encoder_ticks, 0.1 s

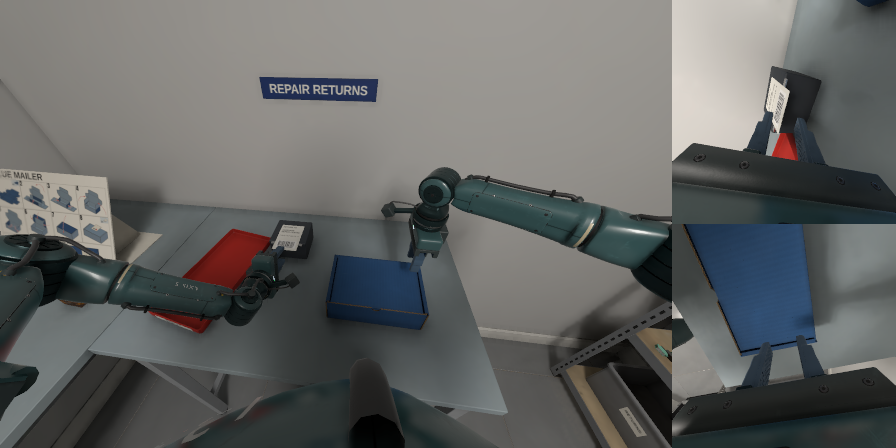R joints 83 33 -90 89 84 -85 -33, 500 -137 152, 0 1 -100, 100 -1 0, 35. L joints 71 49 -120 109 -26 -65 33, 531 224 86, 95 -2 -31, -31 -1 -95, 31. Torso joints 501. Base. Head 7 40. Camera 113 10 579, 76 9 -65, 12 -99 0
2989,2420,1026,3064,3006,1076,1677,35,2853,2606,678,3284,1747,1306,2420,31,501,0,0,2048,2126,2505

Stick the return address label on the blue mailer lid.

2989,2420,1026,3064,3006,1076,1677,35,2852,2576,696,3216,1762,1349,2427,31,501,0,0,2048,2125,2505
